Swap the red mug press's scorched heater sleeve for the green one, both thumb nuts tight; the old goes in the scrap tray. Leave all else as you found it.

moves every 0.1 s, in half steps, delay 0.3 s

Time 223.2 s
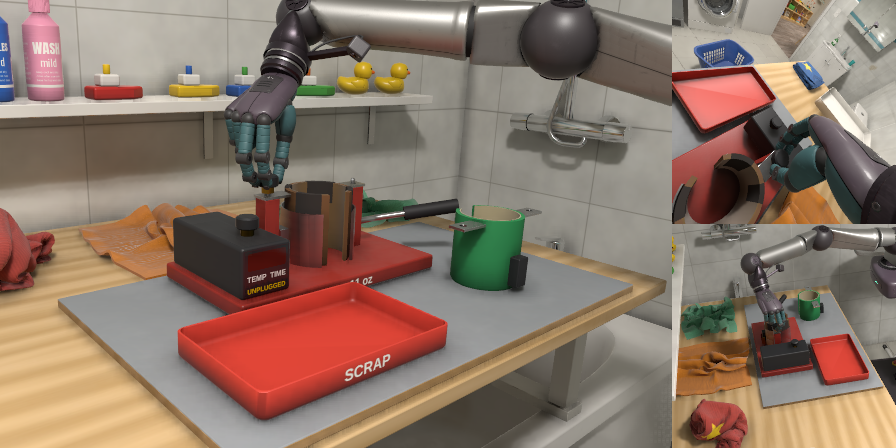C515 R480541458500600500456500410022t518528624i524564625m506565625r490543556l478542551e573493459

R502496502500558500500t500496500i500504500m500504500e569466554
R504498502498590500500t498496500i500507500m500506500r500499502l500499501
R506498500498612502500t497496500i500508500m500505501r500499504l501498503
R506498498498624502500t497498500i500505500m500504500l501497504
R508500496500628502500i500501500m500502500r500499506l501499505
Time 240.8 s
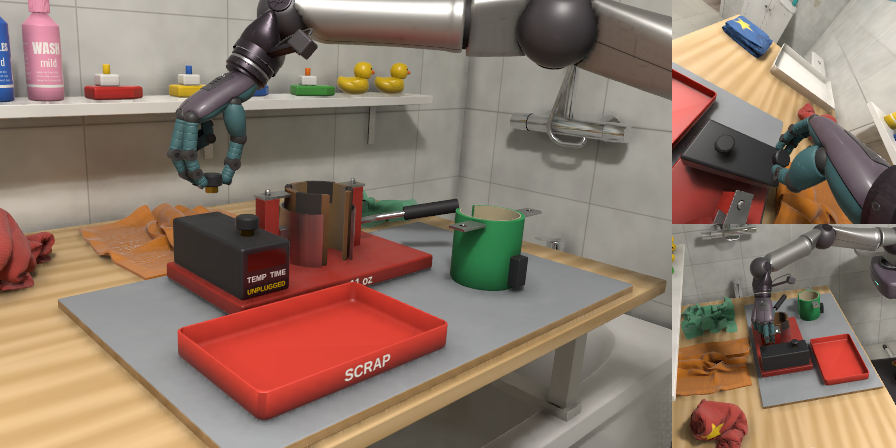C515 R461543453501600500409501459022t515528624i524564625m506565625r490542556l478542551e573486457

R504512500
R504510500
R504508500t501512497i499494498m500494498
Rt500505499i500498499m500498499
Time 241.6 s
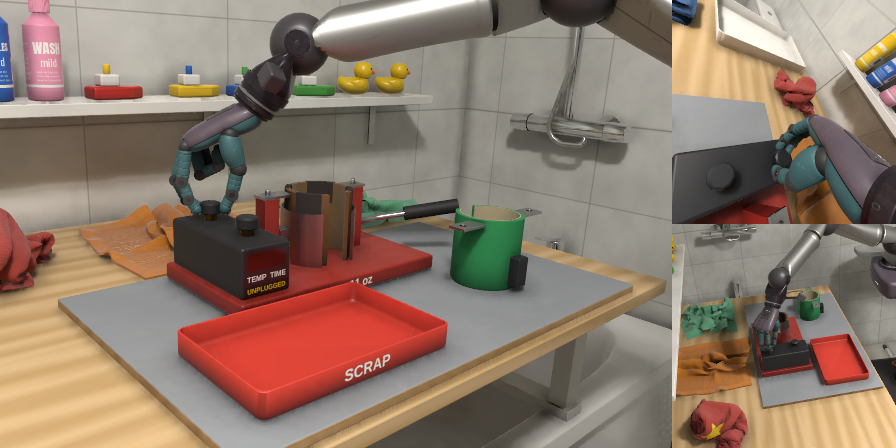C515 R461550453500600500400500498022t515528624i524564625m506566625r490542556l478542551e575477454

Rt500496500m500504500r500498506l501498505
Ri500503500r500499505l500499504
Rr500500503l500499503
Rr500500502l500500502
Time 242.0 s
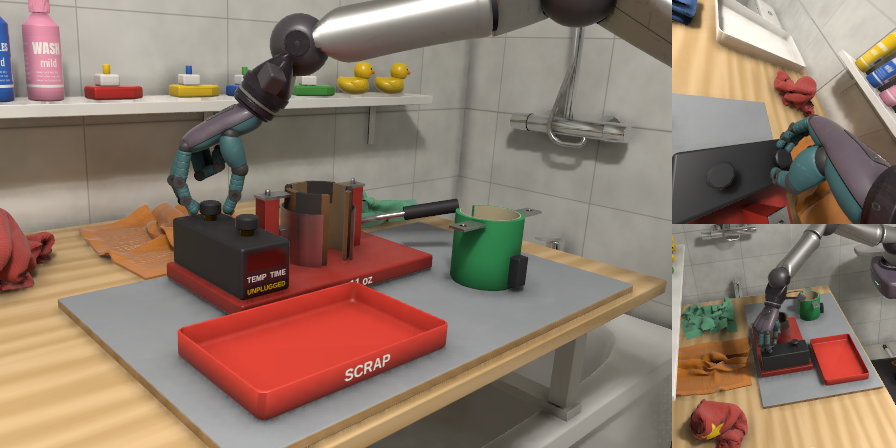C515 R461550453500600500400500497032t515523624i524569625m506571625r490542556l478541551e575477454

hold
Rr500500502l501500502
Rr500500502
Rr500500502l500500502
Rr500500502l500500502
Rr500500502
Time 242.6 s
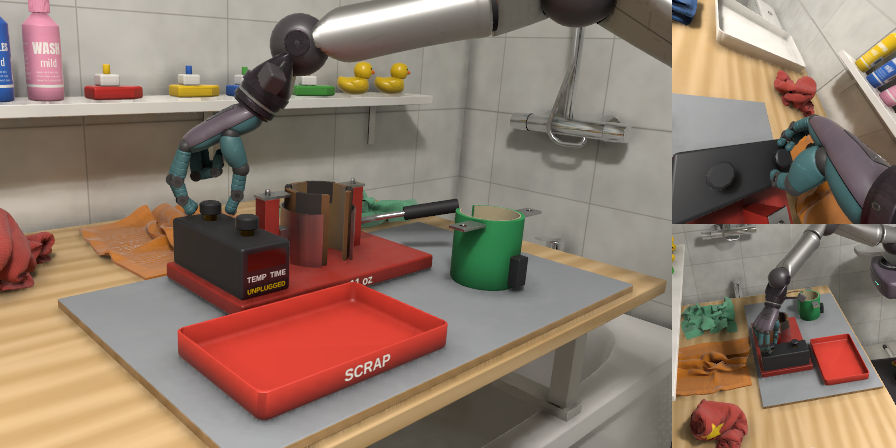C515 R461550453500600500400500497037t515521624i524572625m506572625r490540564l478540558e575477454

hold
R502494500t500489500i500512500m500512500
R502486500t500477500i500523500m500524500
R502468500t500469499i499527500m500532500
R504446498i499519500
R504430498i500510499
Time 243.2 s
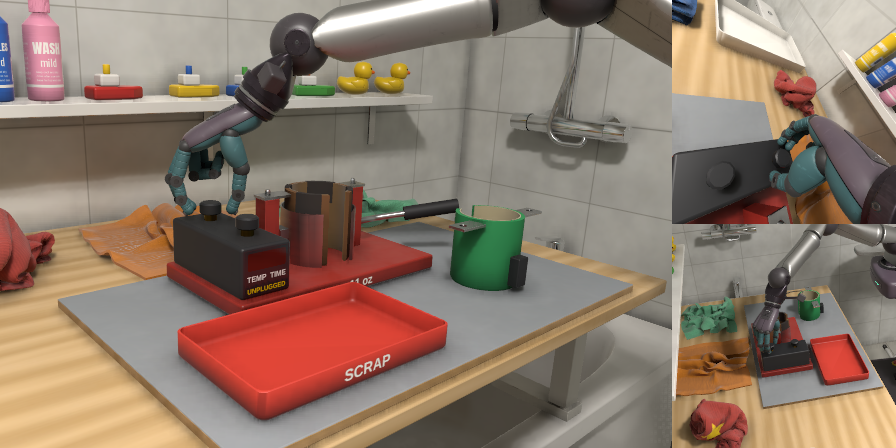C515 R461550453500600500400500497057t515511624i524583626m506583625r490540566l478540559e575477454

R506428500i500505499
R514440506500502500500
R532462513500506500500e532470509
R555480523500510500500e547464521
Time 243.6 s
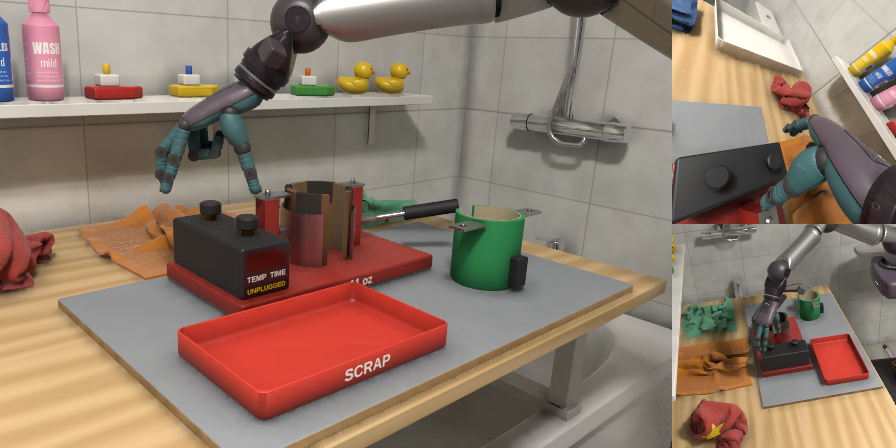C515 R461542453500600500400500497096t515488623i523602625m506606625r490540566l478540559e576474454

R573492530500514500500
R583496534500516500500
R587498536500518500500
R587500536500518500500
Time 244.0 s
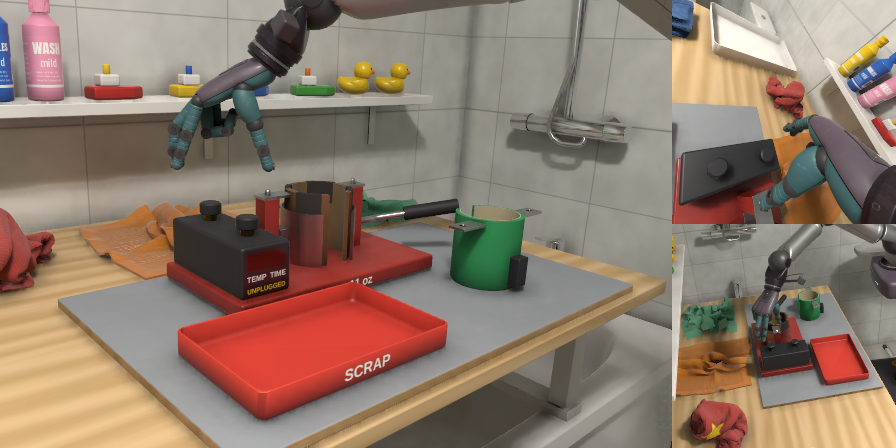C515 R468536456500600500400500502096t515488623i523605624m506606625r490540566l478540559e583467455

R587500536500516500500
R587500538500516500500
R585502536500516500500
R575508532500514500500
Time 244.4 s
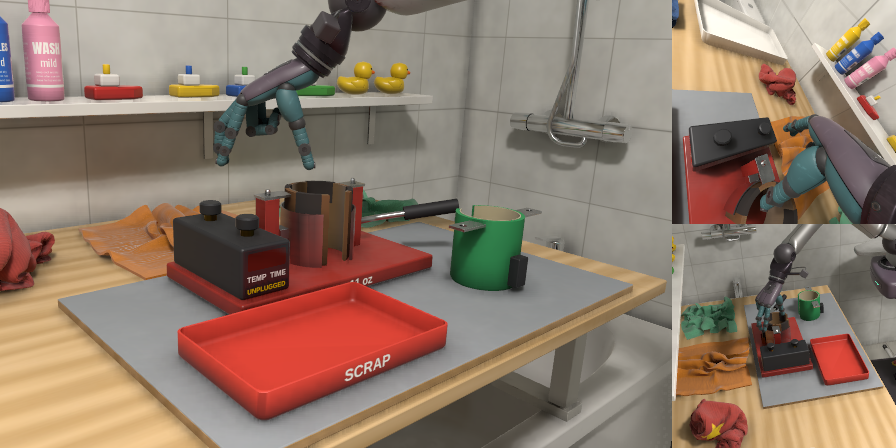C515 R480536461500600500401500511096t515488623i523605624m506606625r490540566l478540559e592460457

R557516523500510500500
R536518515
R520512508500504500500
hold
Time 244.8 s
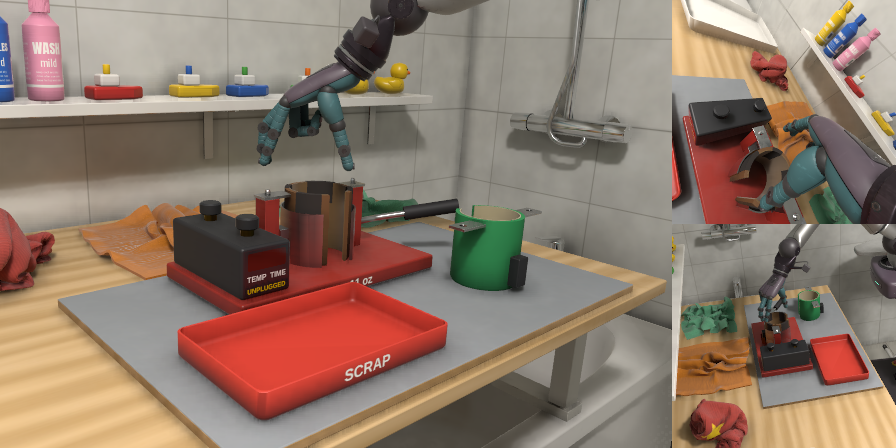C515 R494537468500600500402500520096t515488623i523605624m506606625r490540566l478540559e603451456

hold
hold
hold
hold
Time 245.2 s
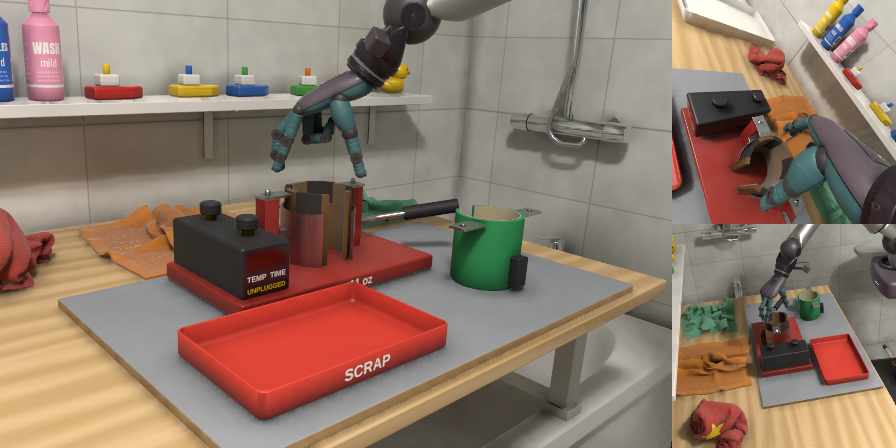C515 R496539469500600500402500522096t515488623i523605624m506606625r490540566l478540559e604450456

hold
R504500498
R504506498
R504518498
R504530498
R504540498e486516510
R504540498t500505501i500495501m500494500
R504532500t500511501i500488501m500487500
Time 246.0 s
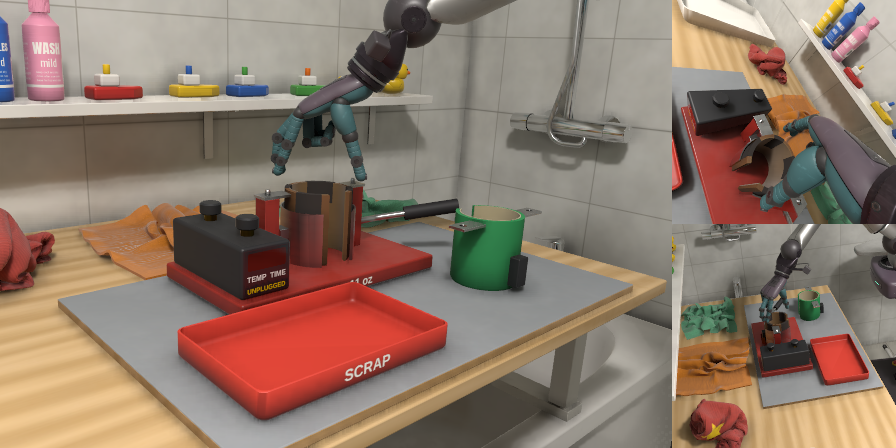C515 R497541468500600500402500522096t515488623i523605624m506606625r490540566l478540559e604450456

R502520500t500508501i500488500m500487500
Rt500502500i500501500m500499500
R504506500t501513503i500497502m500496501r500500499
Rt501525503i499491503m500491501r500500497l501500498
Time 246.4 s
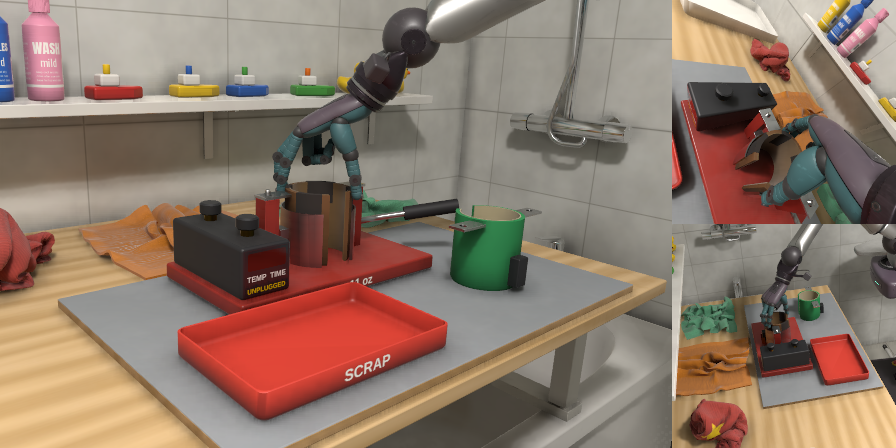C515 R497547468500600500402500522091t515493624i524599625m506599625r490540566l478540559e602452457

Rt501534502i499483502m500485500
R502496500m500485500r500500497l501501497
R502488500m500484500r500500497
R502472500l501500498
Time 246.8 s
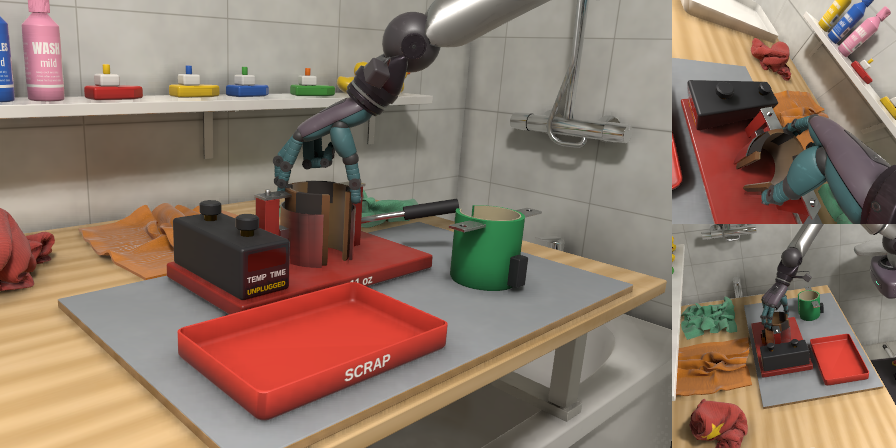C515 R497548468500600500402500522090t515495624i524600626m506599625r490540564l479540558e602453457

R502452500r500500497l500500498
R502424498
R504400500500500500500r500501497l500500498
R504380500
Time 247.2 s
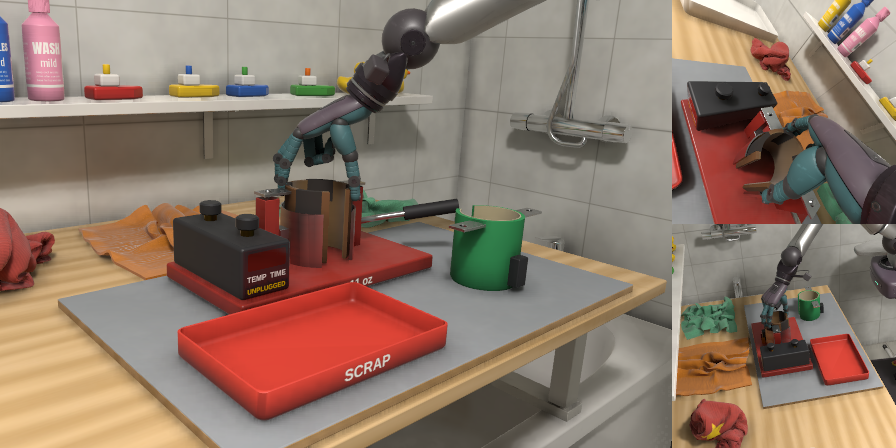C515 R497545468500600500402500522089t515495625i524599625m506599625r490540561l479540555e603452457

R504378496i498484502r500501497l500501498
R504396480500494500500
R505424458500486500500e522486493
R508456422500474500500r500501499l500501499
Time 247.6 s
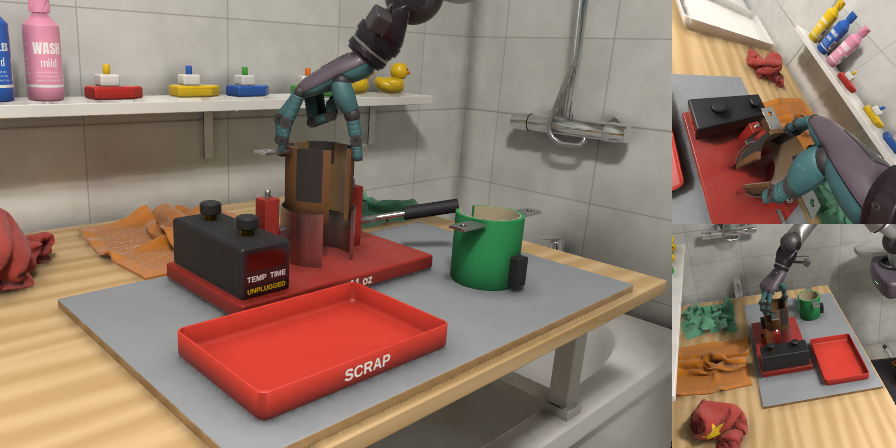C515 R497528468500600500402500522089t515495625i524599625m506599625r490541558l478540553e608447454

R511476394500466500500
R513490372500458500500
R513496362500454500500
R513498360498454500500
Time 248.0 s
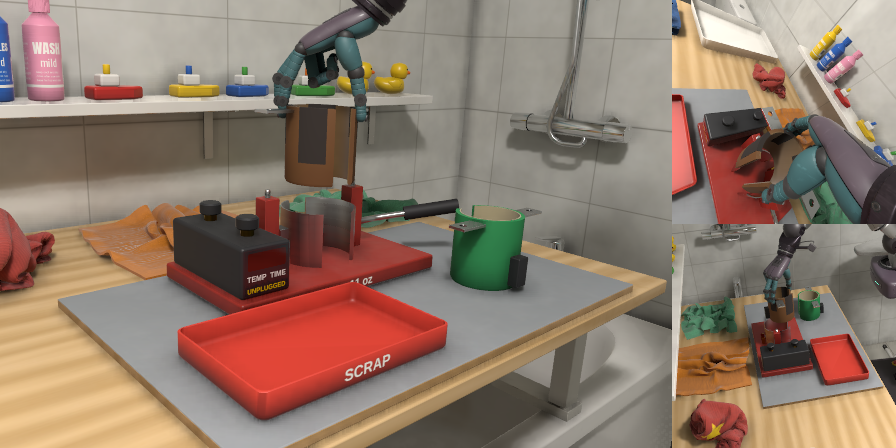C515 R497519460500600500401500513089t515495625i524599625m506599625r490542556l478542552e611445453

R515496360498454500500
R515496360498454500500e484512506
R515498360500454500500e478514507
R513498366500456500500
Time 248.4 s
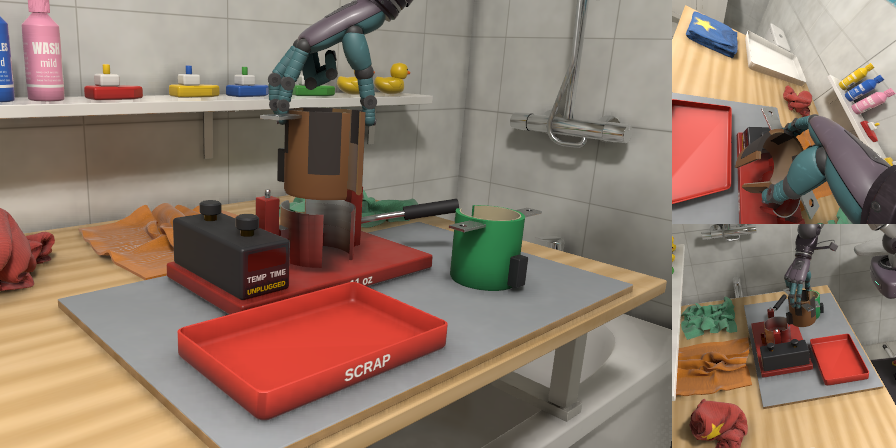C515 R499518435500600500401500484089t515495625i524599625m506599625r490542556l478542551e611444452

R513504376500458500500
R510526406498468500500
R509554440498480502500
R505584472
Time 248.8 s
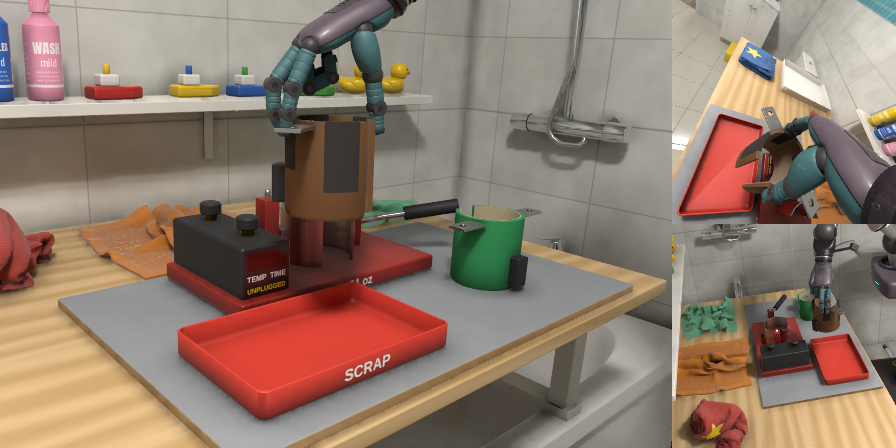C515 R501518413500600501408501460089t515495625i524599625m506599625r490542556l478542551e607446452

R506598490
R504586496
R504560498500500500500
R504532500
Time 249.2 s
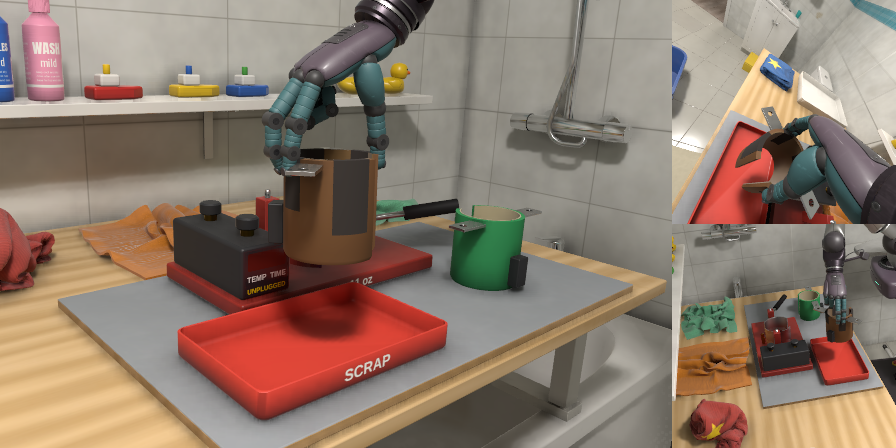C515 R501530405500600500412500452089t515495625i524599625m506599625r490542556l478542551e601450453

R504512500
hold
hold
hold
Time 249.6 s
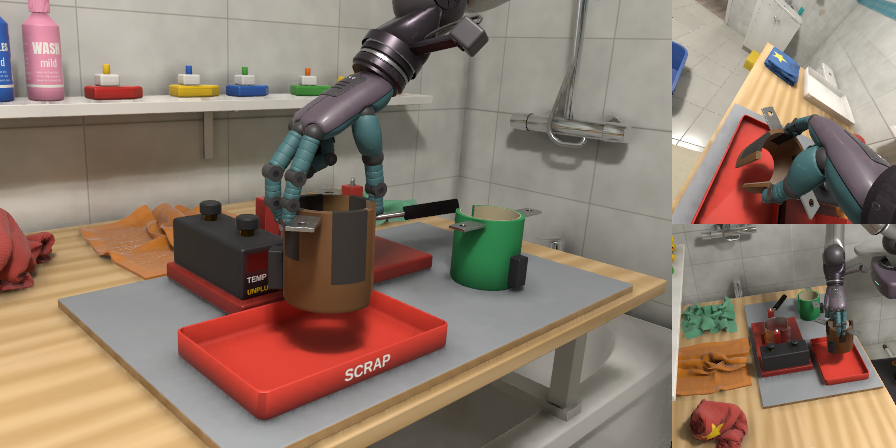C515 R501538405500600500412500452089t515495625i524599625m506599625r490542556l478542551e599452454

R506496500502500502500
R508502500504500504500
R512522500506500504500
R512544500506500504500
R510560500
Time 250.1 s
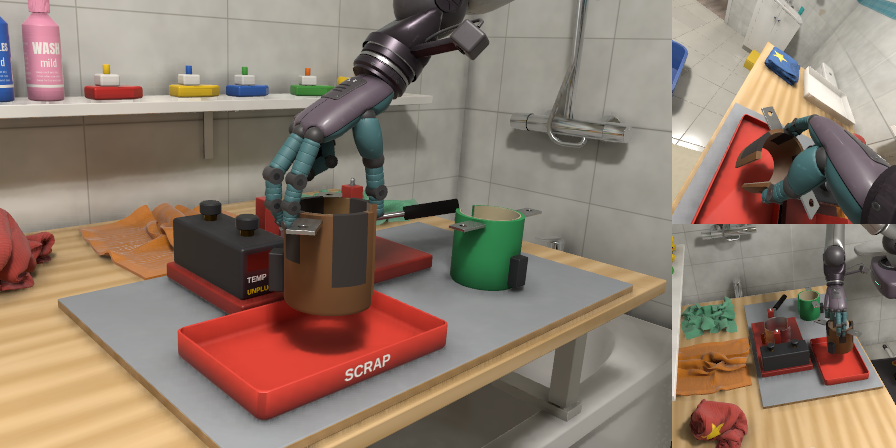C515 R502539405500600500412500452089t515495625i524599625m506599625r490542556l478542551e599451453

R506564500e472516497
R504550500e476516499
R504534500e482512498
R504518500e488506498
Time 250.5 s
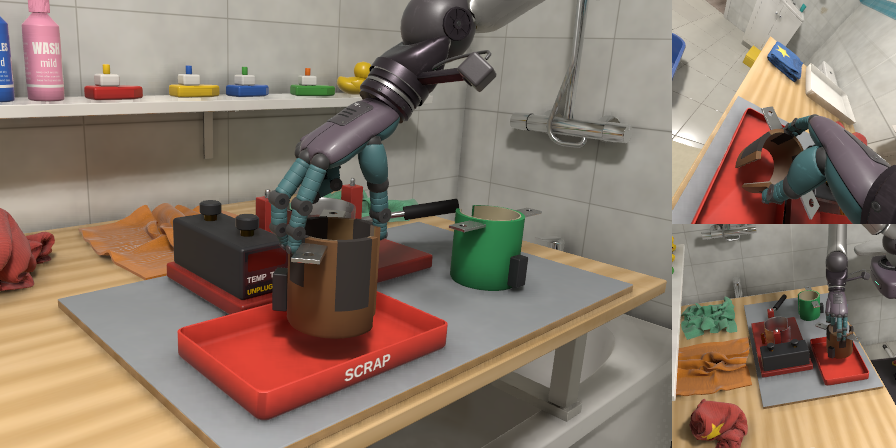C515 R503548405498600503412500452089t515495625i524599625m506599625r490542556l478542551e596451451

R504512498t500523502i498488502m501488500r500501500e492504498
R502504500t500508501i499496501m500496500r500501500e496502498
Rt500499500i500501500m500501500r500499500e498502500
Rt500497500i500503500m500503500r500499500
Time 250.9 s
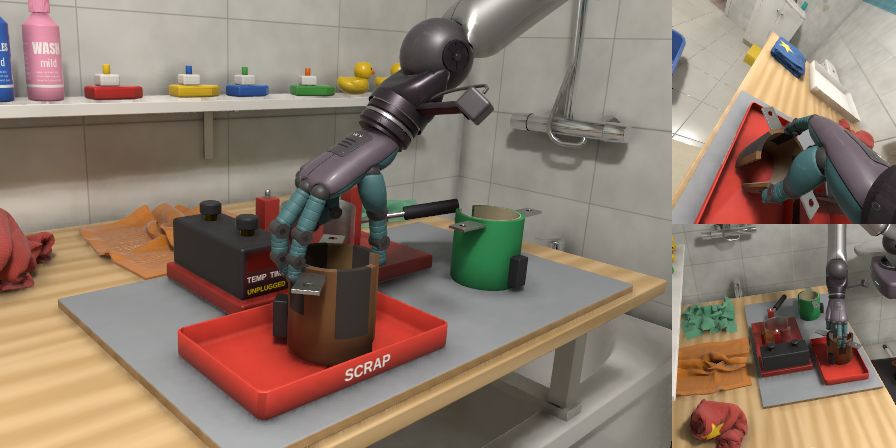C515 R503552405498600503412500452089t515495625i524599625m506599625r490542556l478542551e594453451

Rt500496499i500504499m500505500
Rt500495499i500505499m500506500r500499504l501498502
Rt500496499i500503499l500499503
Rt500498500r500499507l501498505
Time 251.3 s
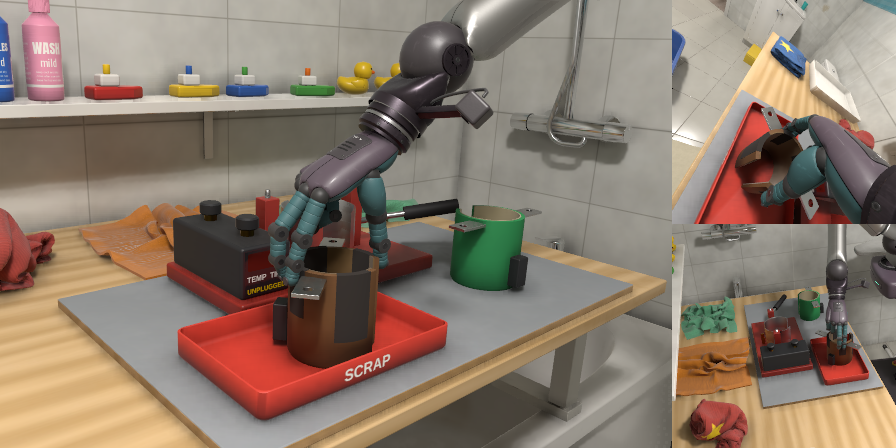C515 R503553405498600503412500452096t515491624i524603625m506601625r490542556l478542551e594453451

Rl500499503
Rr500500504l500500502
Rl500500502
Rr500500502
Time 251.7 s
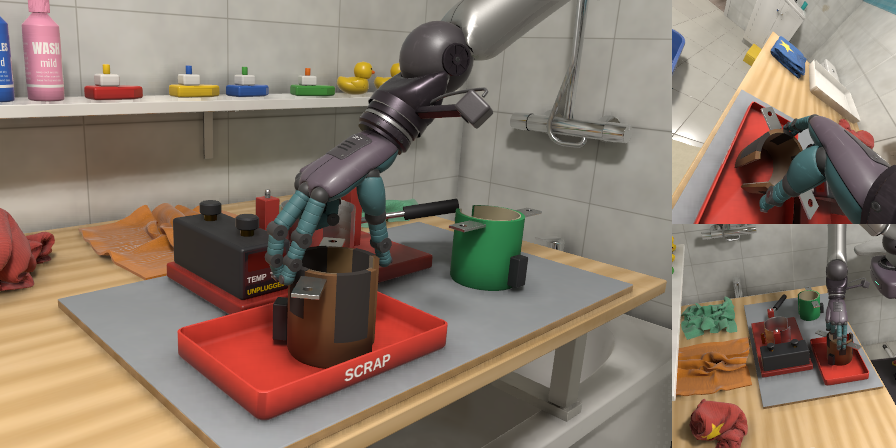C515 R503553405498600503412500452096t515487623i524606624m506607625r490541562l478540555e594453451

hold
Rl500500502
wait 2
R504488500l501499501
R504474500
R504448500
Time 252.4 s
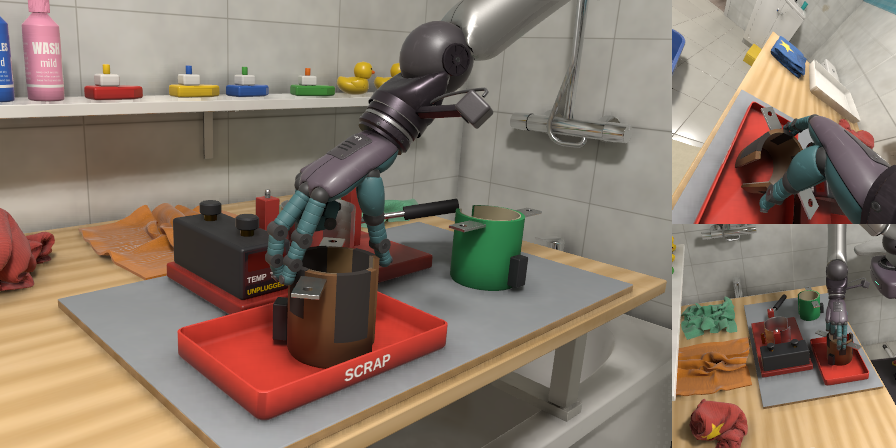C515 R503553405498600503412500452096t515488623i524606624m506607625r490540566l478540559e594453451

R504428500
R508428506500492500500
R518442518500480498500
R541466545500450496500
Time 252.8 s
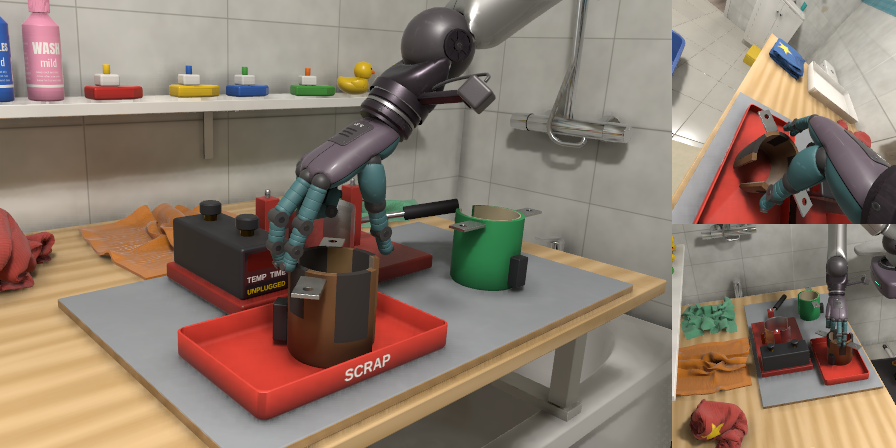C515 R503548405498600503412500452096t515488623i524606624m506607625r490540566l479539560e596452451

R564482572500422496500e551624635
R582490594500398498500e551652637
R593492604498386498500e543646609
R597496606498382496500e528624575
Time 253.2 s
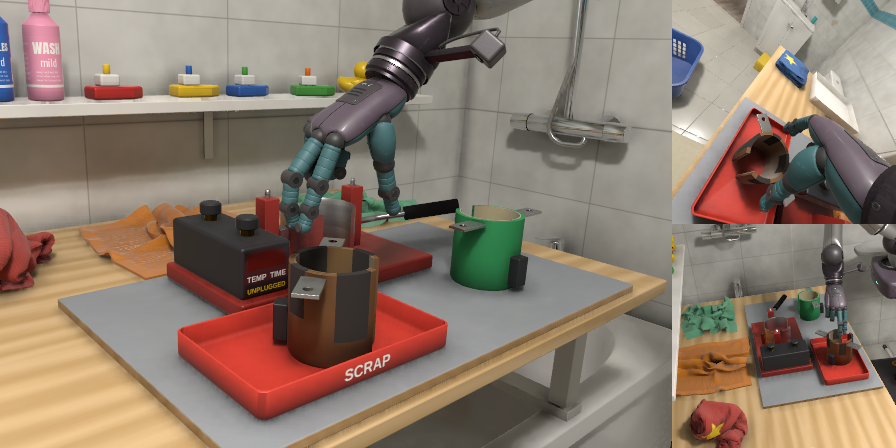C515 R507540409499600504421502438096t515488623i524606624m506607625r490540566l479539560e602454458

R599498608498386496500e517596550
R599500608498410496500e529566535
R599500610498436496500
R599500608
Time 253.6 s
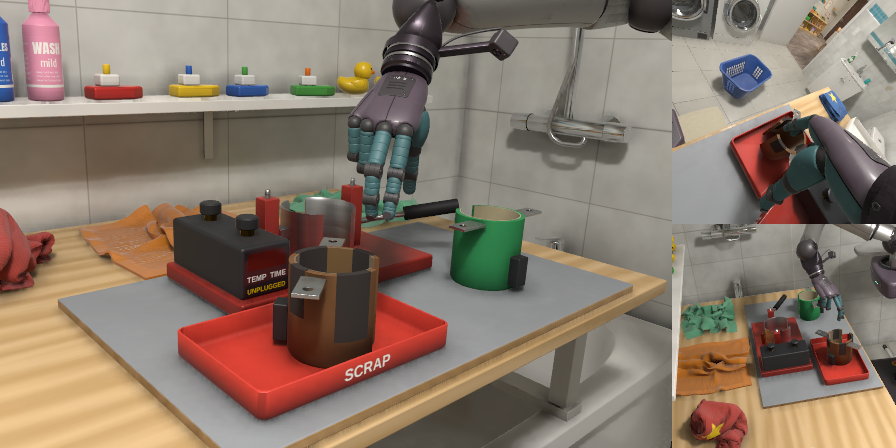C515 R523539428498600503480502402096t515488623i524606624m506607625r490540566l479539560e610480479

R599500608498484496500
R599500608e592508518
R597502606e590512514
R588514598
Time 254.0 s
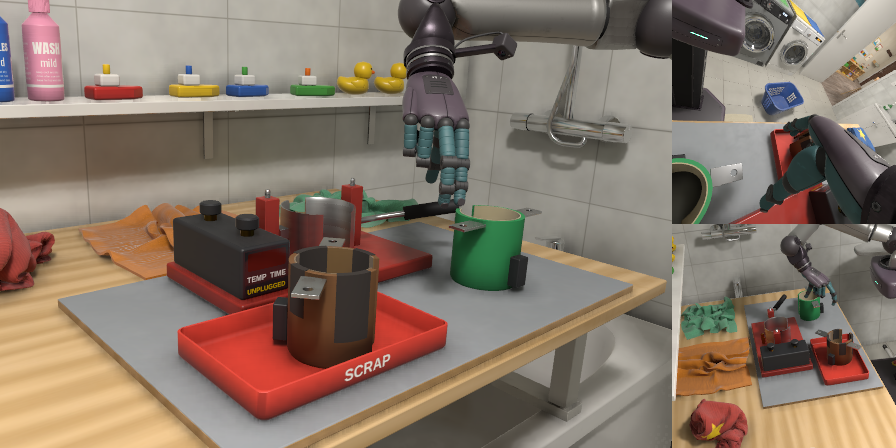C515 R537539444498600501507501400096t515488623i524606624m506607625r490540566l479539560e617485483

R578528586500500498500
R555534559
R533534533
R514522512
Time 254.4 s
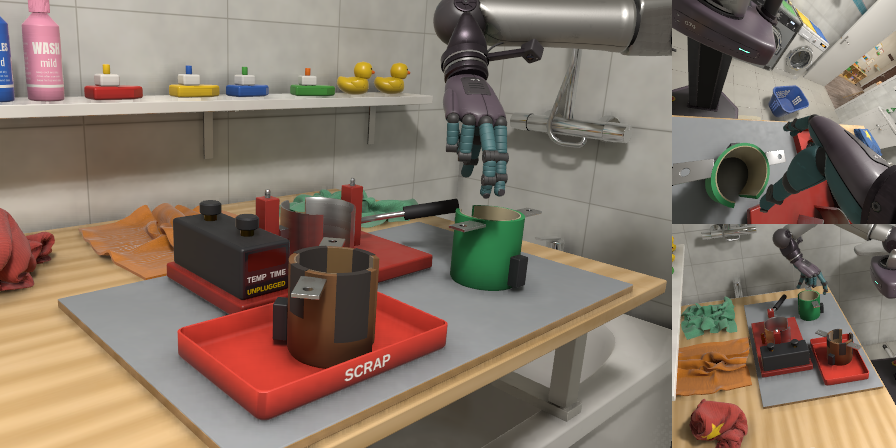C515 R552540461499600500508500400096t515488623i524606624m506607625r490540566l479539560e633487486

hold
hold
hold
hold
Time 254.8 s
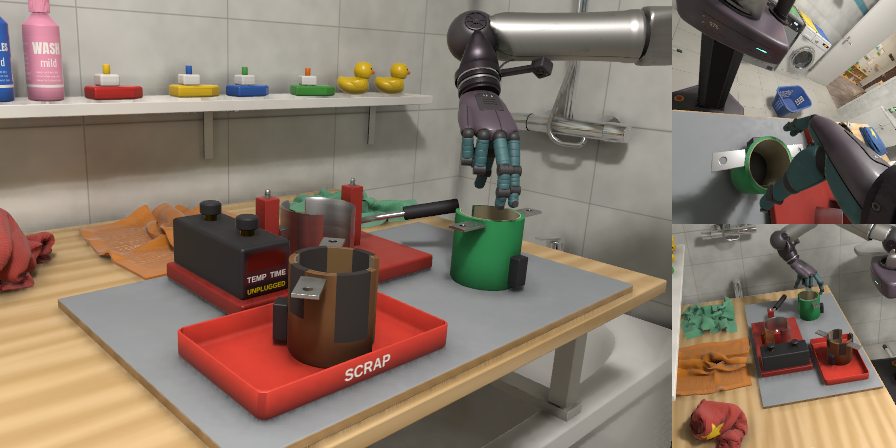C515 R558545467500600500508500400096t515488623i524606624m506607625r490540566l479539560e639489486

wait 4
R500500498
hold
hold
R500504500
R500510500
R500522500
R500532500
R502540498
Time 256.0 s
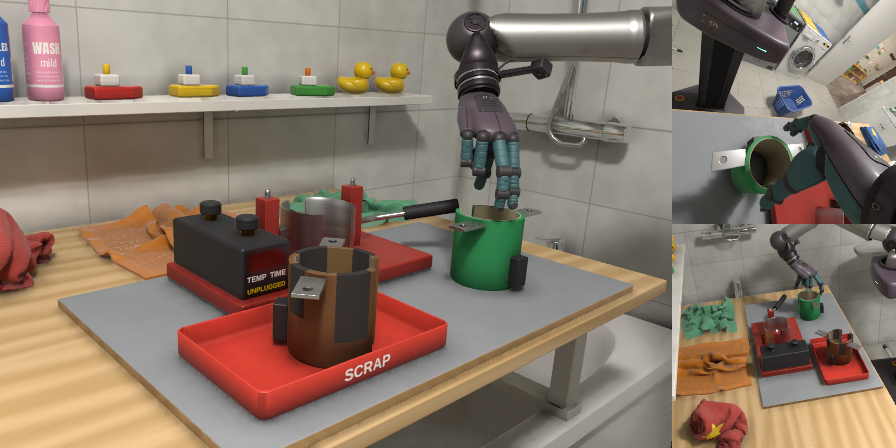C515 R557545467500600500508500400096t515488623i524606624m506607625r490540566l479539560e638490486

R502540498t500509502i500492502m501494500e498528506
R502532498t500514502i500486502m501488500e498526506
R502522500t500507501i500492501m500488500e498518504
R502512500t500504502i500498501m499500500
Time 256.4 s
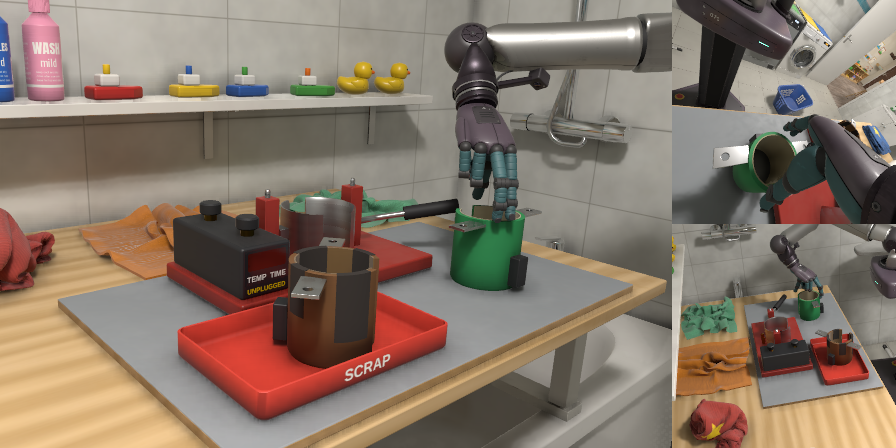C515 R557551467500600500508500400096t515488623i524606624m506607625r490540566l479539560e638492487

Rt501517505i499494502m500497501r500500498l500500498
Rt501529505i499487503m500491501r500500497
Rt501532503i498482503m501487500l501500497
R502498500i498481503m500486500r500500497
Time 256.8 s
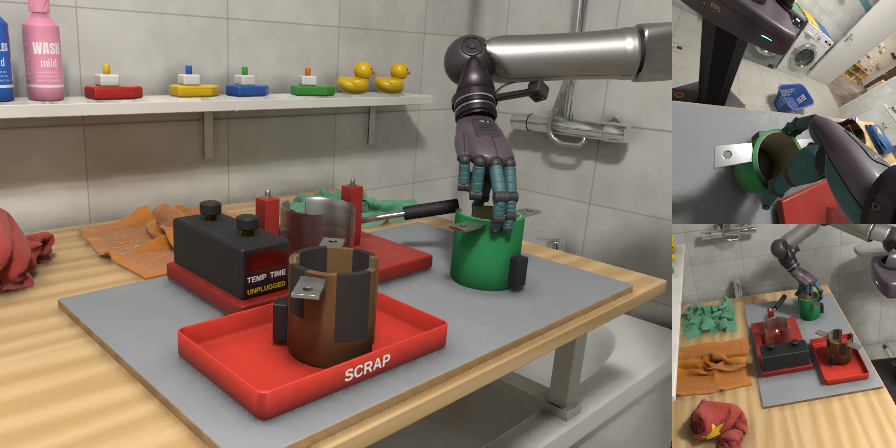C515 R557554467500600500508500400095t515490623i524601625m506600625r490540566l479539560e638494487

R502488498t501528502r500500497l501501497
R502462500
R502434498m501486500r500500497l500500498
R502402498l500500498
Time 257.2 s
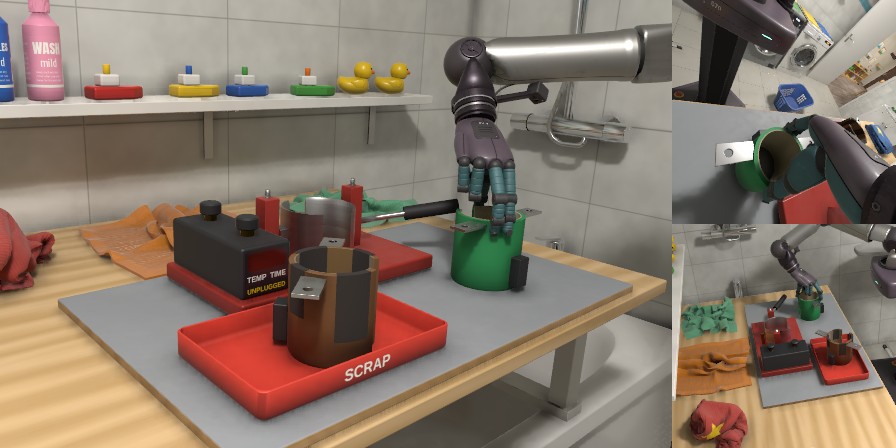C515 R557554467500600500508500400090t515496625i524602625m506600625r490540562l479539557e638494487

R502380498r500501497l500500498e498448486
R502370498
R500372498l500501498
R496390498500512500500r499501498
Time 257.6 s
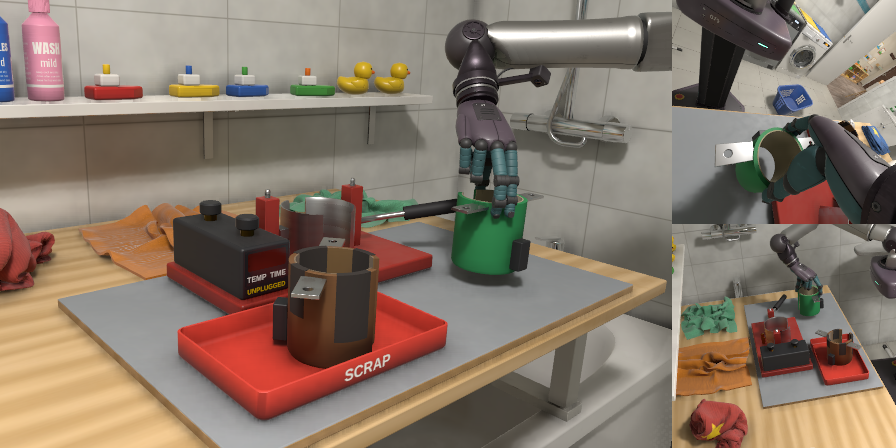C515 R557546467500600500508500400090t515496625i524601625m506600625r491540559l479539554e638490486

R490416498500526500500
R472450499500554500500
R454474499500578500500r500502499l500501499e526472487
R436490500500596500500
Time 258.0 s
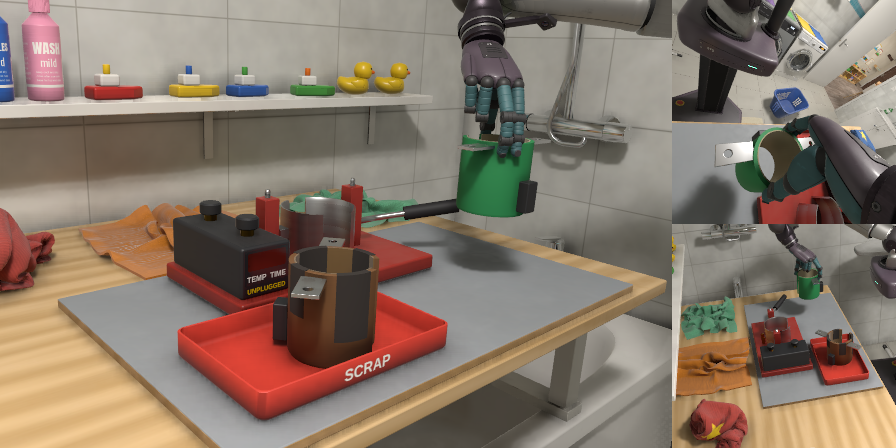C515 R557525467500600500507500400090t515496625i524601625m506600626r490541557l479540552e638480483

R428496500500606500500
R424498500500608502500
R422498500500610502500
R422498500500610502500
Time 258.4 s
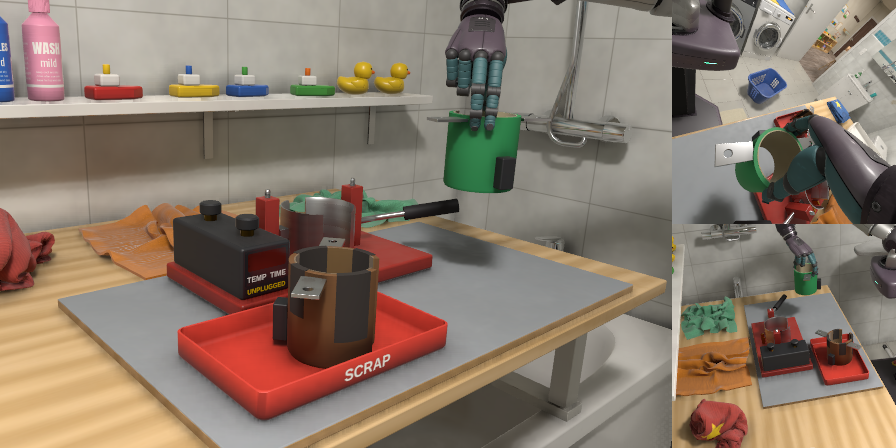C515 R550519467501600501470501405090t515496625i524601625m506600626r490543556l478541551e642474481

R422498500500610502500
R422498500500608502500e466396417
R422500500500608502500
R422500500502608502500
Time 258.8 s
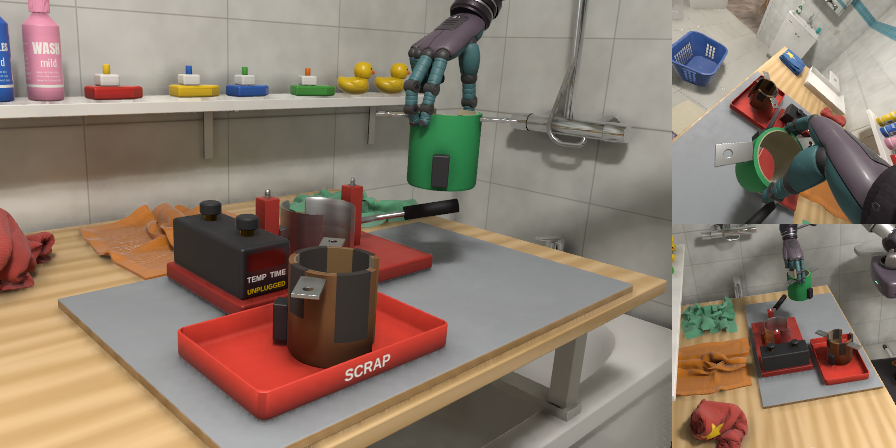C515 R537519468501600500420501440090t515496625i524601625m506600625r490543556l478542551e644463474

R422498500502608502500
R424494502504606504500
R426492502504604504500e381444373
R426488504504604504500t502527502i497481502e382474399
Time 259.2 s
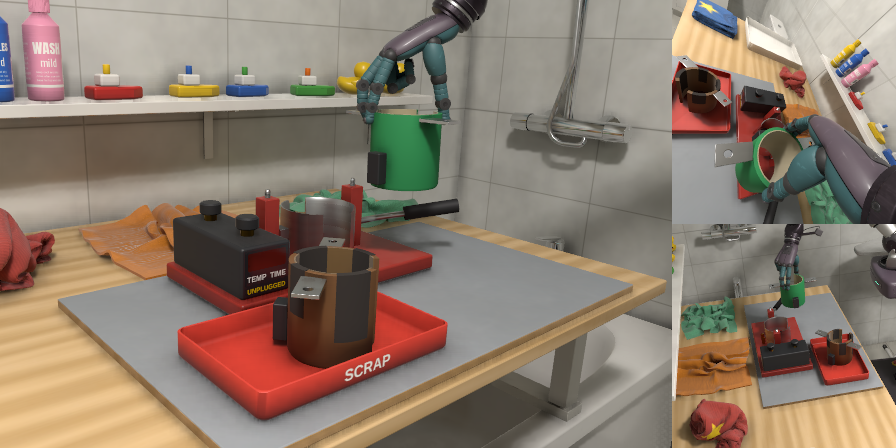C515 R524520468502600499400502498090t515496625i524601625m506600626r490543556l478542551e635445459

R424488504504606504500e380500425
R424490504504608502500
R426492502504608502500
R440500501504602500500
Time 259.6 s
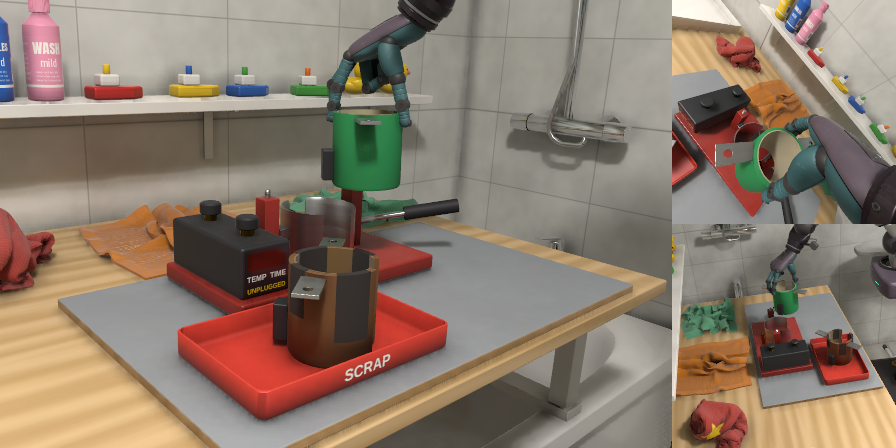C515 R512520468502600498416502555090t515495625i524601625m506600626r490543556l478542551e616434438

R458506499506590500500
R478512499504564500500
R492514498504538500500
Rt500528502
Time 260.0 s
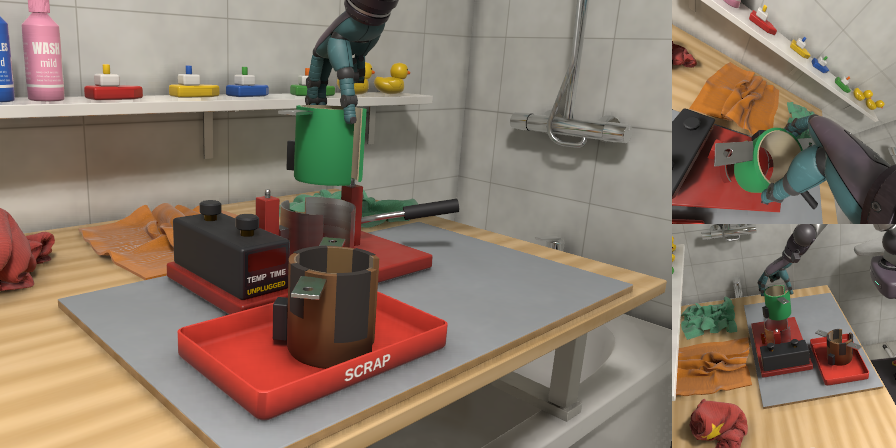C515 R499520468500600498462502593090t516495625i523600625m506599626r490543556l478542551e596439431

R502504500
hold
hold
hold
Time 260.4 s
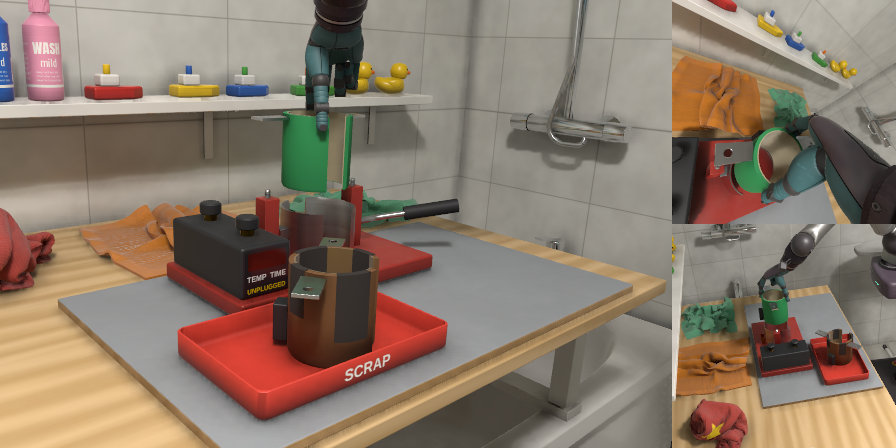C515 R496522468500600500491500600090t515495625i523600625m506599626r490543556l478542551e586445428

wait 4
R504496500
hold
R506496500
Rt499527502
hold
hold
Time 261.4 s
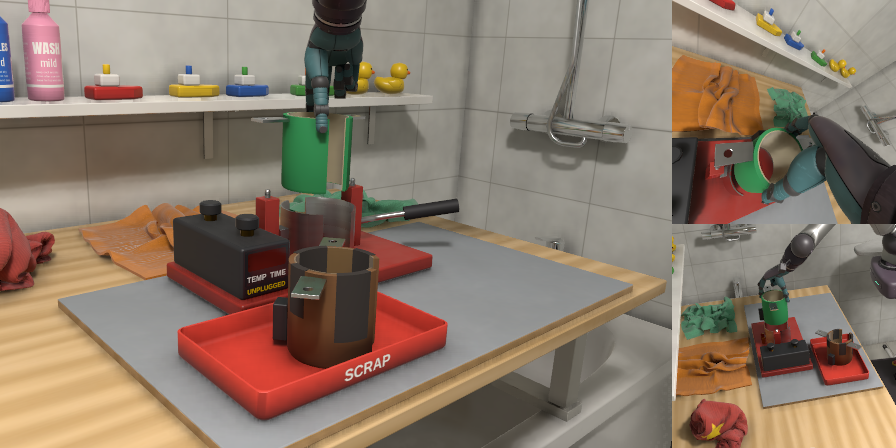C515 R496522468500600500491500600090t515495625i523600625m506599626r490543556l478542551e586445428

R506502500
R508512500
R508528500
R506544500
R504556500498500500500t502527503i499483503e484518512
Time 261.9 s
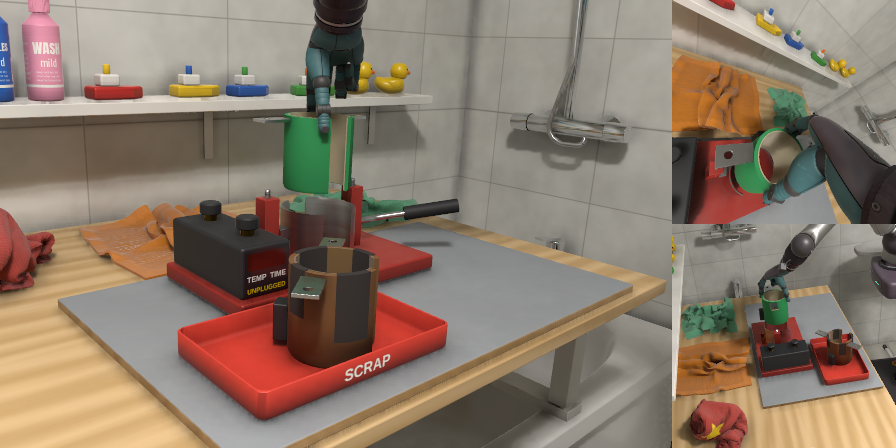C515 R496523468500600500491500600090t513495625i523599625m506599626r490543556l478542551e586445428

R504560500e482520514
R504560500
R504562498
R504558498
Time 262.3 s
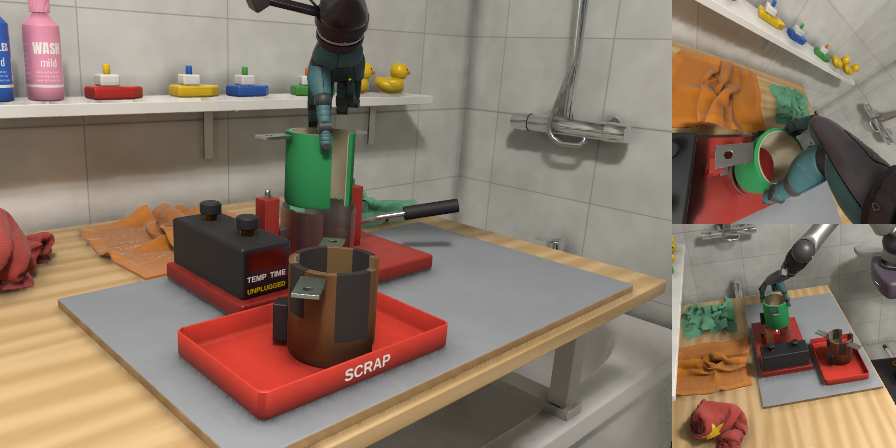C515 R497529468500600500491500600090t513495625i523600625m506599626r490543556l478542551e585446429

R504552498
R504540500
R504528498
R502520498t503527502i497482502
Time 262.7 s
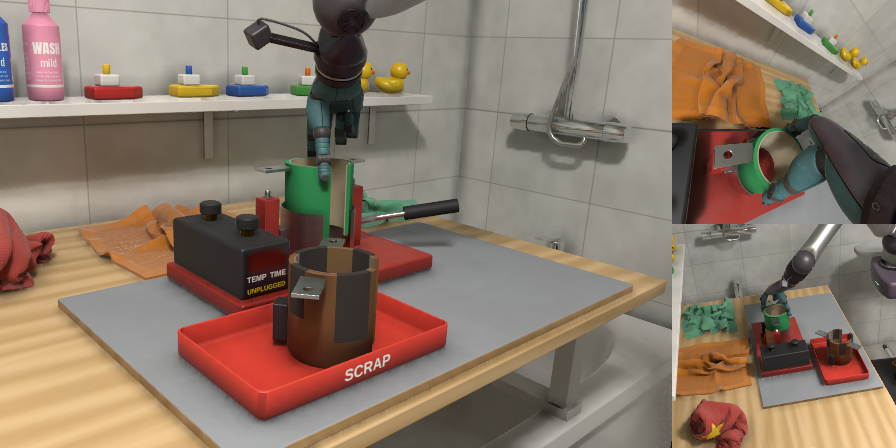C515 R497540468500600499491501600090t514494625i524600626m506599626r490543556l478542551e582449430

R502516498
R502512500
R502508500t501520502i498487502m501491500
Rt500506501i500496501m500497500
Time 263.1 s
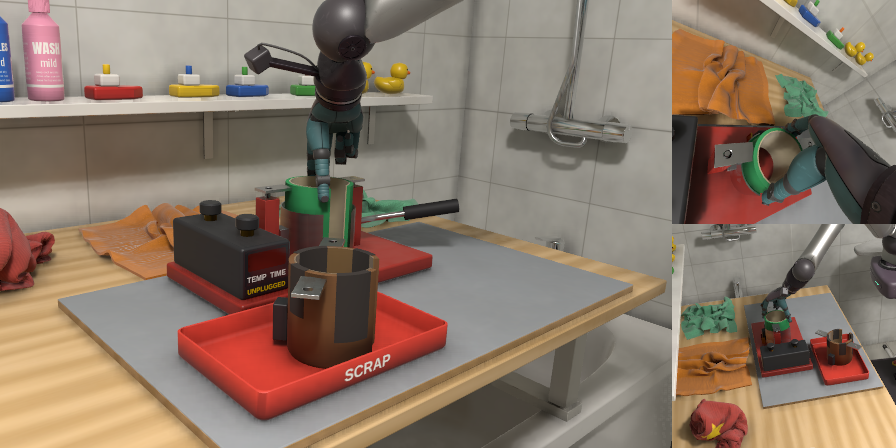C515 R497546468500600499491501600090t515494625i524600626m506599626r490543556l478542551e579451431

R504500500500500500500t499499500i500501500m500501500
Rt499497499i500503500m500504500
Rt500497499i500504499m500505500
hold
